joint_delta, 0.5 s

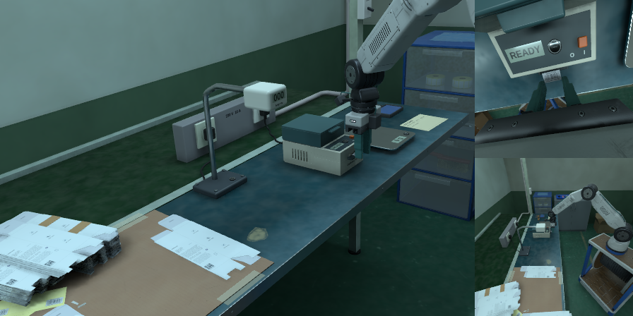R joints 62 45 88 0 48 -31, 550 -631 62, 0 0 -100, -53 -85 0, 31. Camera 636 643 594, 19 -90 -39, -98 -17 -9

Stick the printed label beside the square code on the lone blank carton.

R429411654533386550499
